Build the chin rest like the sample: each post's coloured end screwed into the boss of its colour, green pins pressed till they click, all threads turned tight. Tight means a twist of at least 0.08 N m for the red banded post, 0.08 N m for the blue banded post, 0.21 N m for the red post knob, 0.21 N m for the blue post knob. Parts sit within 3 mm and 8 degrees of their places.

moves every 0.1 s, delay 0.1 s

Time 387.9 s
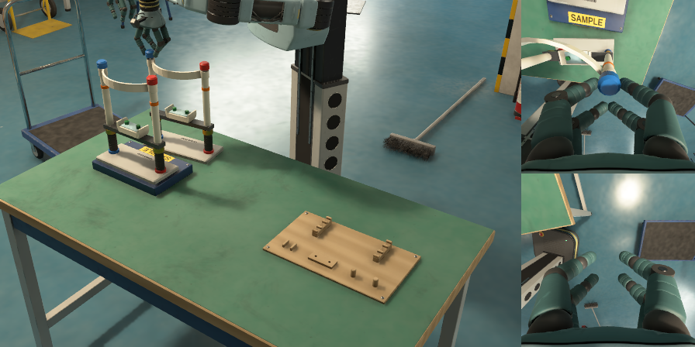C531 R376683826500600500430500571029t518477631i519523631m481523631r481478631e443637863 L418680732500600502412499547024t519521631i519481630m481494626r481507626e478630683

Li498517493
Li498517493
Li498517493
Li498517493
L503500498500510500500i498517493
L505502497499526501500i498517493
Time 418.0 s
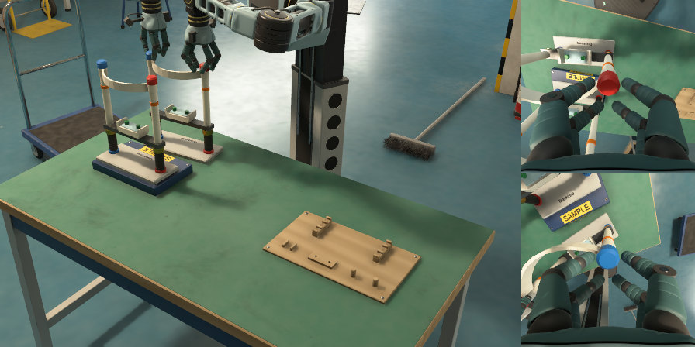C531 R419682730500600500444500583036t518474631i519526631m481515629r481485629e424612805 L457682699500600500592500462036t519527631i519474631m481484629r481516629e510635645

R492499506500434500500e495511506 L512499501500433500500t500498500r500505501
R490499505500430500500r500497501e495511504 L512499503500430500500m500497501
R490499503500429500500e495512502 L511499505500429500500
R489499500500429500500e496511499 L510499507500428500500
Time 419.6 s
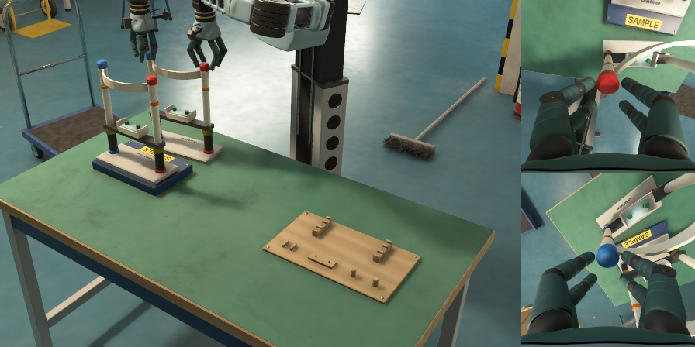C531 R411681725500600500555500416034t518475631i519525631m481525631r481475631e420625801 L461681708501600500407501537034t519525631i519475631m481475631r481524631e507626648

R511499496500429501500e500503495 L490499499500428501500
R512499498500429501500e499506497 L491500497500428500500
R512500500500429500500e499506499 L492500495500428500500
R512499502500429500500e499505501 L492499493500428500500
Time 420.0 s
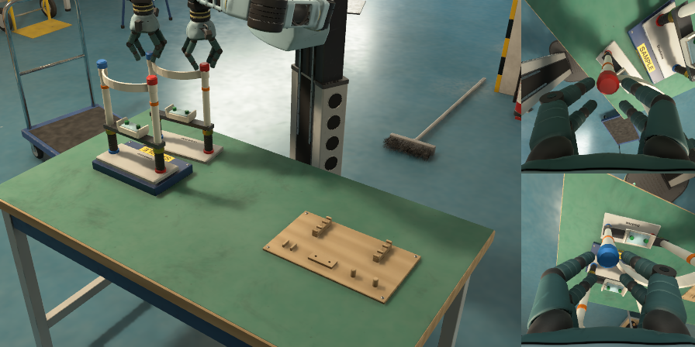C531 R414681723500600500598500482034t518475631i519525631m481525631r481475631e420626800 L457681708500600500409500457034t519525631i519475631m481475631r481524631e506623650

R511499504500429500500e499504503 L494499491500429501500
R511499506500429500500e498506505 L496499490499429501500
R510499508500431500500e498505506 L499499490499430500500
R508499509500434500500e498505507 L501499490500433500500
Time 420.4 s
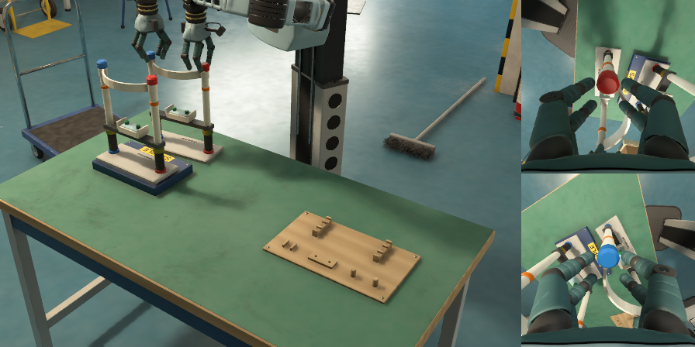C531 R418681724500600500581500558034t518475631i519525631m481525631r481475631e420627801 L455681705500600500469500405034t519525631i519475631m481475631r481524631e507621650

R505500508500447500500e499503506 L502499492500447500500
R503500506500467500500 L502500495500467500500
hold
hold
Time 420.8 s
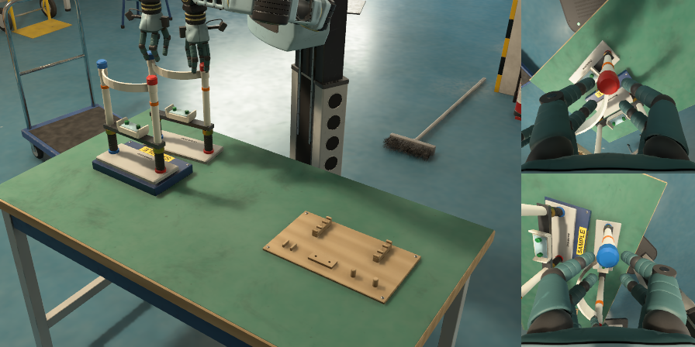C531 R420681726500600500531500595034t518475631i519525631m481525631r481475631e419628803 L455681702500600500531500405034t519525631i519475631m481475631r481524631e509619649

hold
L501499501
Rt500505500i500494500m500495500r500506500 Lt500495500i500506500m500506500r500495500
R501499500500502500500t500502500i500498499m500499500r500502499 L501499502500502500500t500497500i500502499m500502499r500499500
R501499500500503500500t500505499i500491498m500492499r500509498 L500499502500503501500t500495499i500509498m500509498r500492499
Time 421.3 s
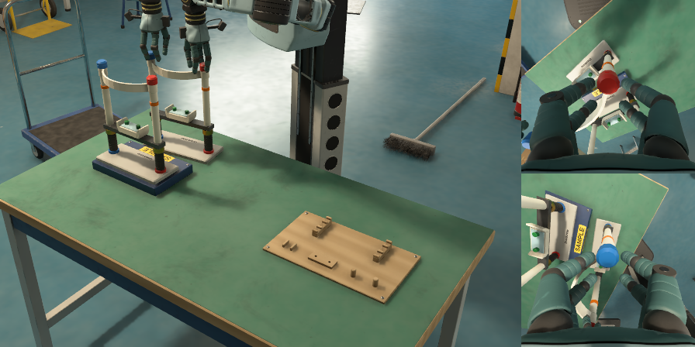C531 R420681726500600500527500596032t518476631i519524631m481524631r481476631e419629803 L455681702500600500536500407032t519524631i519476631m481476631r481524631e509619649

R501499500500504500500t500499500i500495500m500496500r500505500 L500500502500505501500t500501500i500505500m500505500r500496500
R501499499500508500500i500501500 L500500502500508500500i500499500
R500499497500522500500m500497501r500503501 L500500504500522500500m500503501r500497501e496500502
R498500494500538500500m500496500r500503500 L500500507500538500500i500498500m500503500r500497500
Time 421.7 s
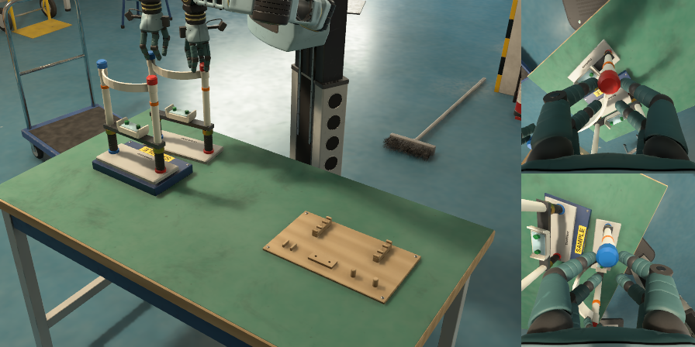C531 R420681726500600500531500595028t518477631i519521631m481519630r481483631e419628803 L455681702500600500531500405028t519523631i519479631m481483631r481518630e509619649

R496500493500553500500m500496500 L501500510500554500500r500496500
R494500493500563500500t500504499i500494498m500496498r500505498 L503500511500564500500t500495499i500508498m500506498r500494498
R492500495500568500500t500509497i500486496m500489495r500512495e502495493 L505500511500569500500t500490497i500516495m500513494r500488495
R491500496500571500500t500513496i500479493m500483493r500518492e502494494 L506499511500571500500t500487496i500520493m500517492r500484493
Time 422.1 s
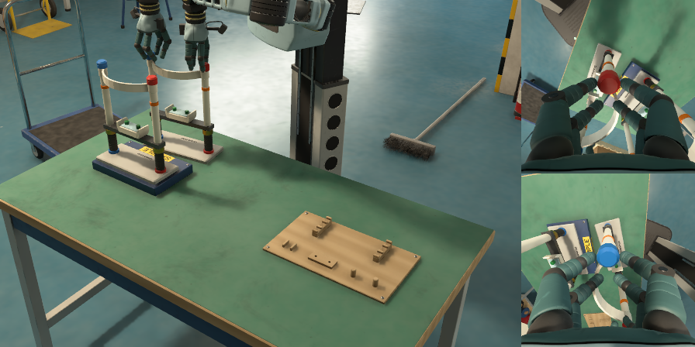C531 R418681724500600500574500567028t518477631i519522630m481515630r481486630e419628801 L455681705500600500479500402028t519523631i519479631m481486631r481514630e507620650

R490500498500571500500m500486494e502494496 L508500510500571500500
R490499500500571500500t500512496r500509496e502494498 L509499508500572500500t500487496i500519493m500509496r500491496
R490499503500571500500 L511500506500572500500
R490499505500571501500 L512500504500572500500e503506496
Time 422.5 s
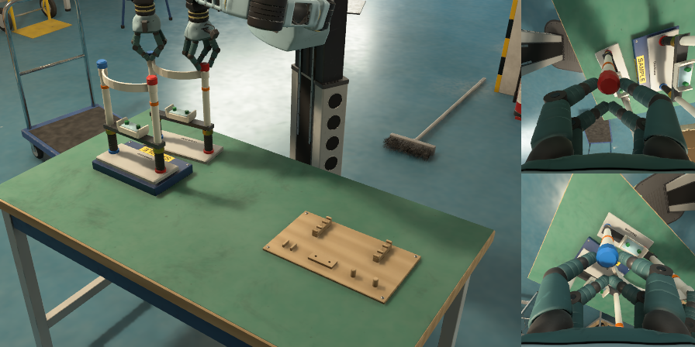C531 R415681723500600500600500493024t518479630i519519630m481507627r481495627e420626799 L457681708500600500415500447024t519521630i519481630m481495627r481507627e506623650

R491500507500571501500 L512500502500572500500
R493500509500571500500 L512500499500571500500
R495500510500571500500e500496507 L511500497500571500500
R496500512500572500500e501493508 L510500495500572500500
